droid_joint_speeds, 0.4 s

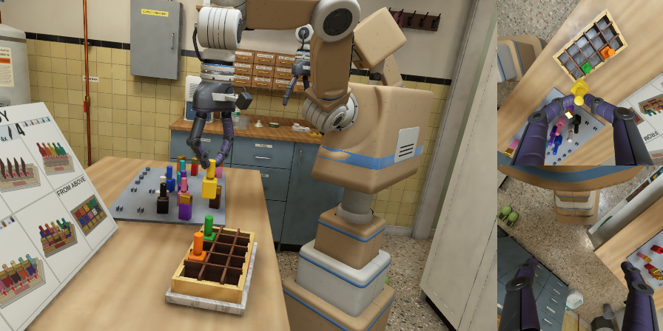R joints 162 -20 -115 72 -50 77 107, 279 50 1140, 0 0 -100, 0 100 0, 126, tips 0 -74 146, 0 74 147. L joints 27 146 -61 88 -71 50 -35, 32 672 1055, 1 -1 -100, 0 100 -1, 10, tips 0 12 145, 0 -14 146. Torso joints 436. Base. Camera -418 1071 1223, 64 -72 -27, -73 -68 10

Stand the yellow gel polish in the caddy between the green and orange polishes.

[0.00, 0.01, 0.00, 0.01, 0.00, 0.00, 0.00, 0.00, 0.000, 0.000, 0.000, 0.000, 0.000, 0.000, -0.01, -0.29, -0.51, -0.46, 0.28, 0.06, -0.63, 1.00, 0.000, 0.000, 0.000, 0.000, 0.000, 0.000, 0.000, 0.000, 0.000, 0.000]
